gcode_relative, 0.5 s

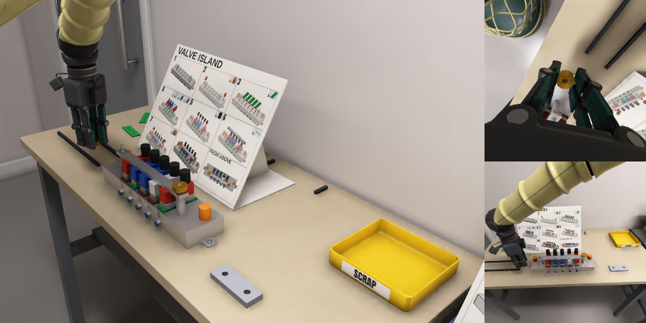R 569 83 106, 0 0 -100, 90 44 0, 25. Camera 322 -997 570, 47 76 -45, 85 -52 0

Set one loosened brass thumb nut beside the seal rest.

G91 G1 X-6.9 Y13.1 Z-65.7 A-0.2 B0.1 C-14.7 S0.0
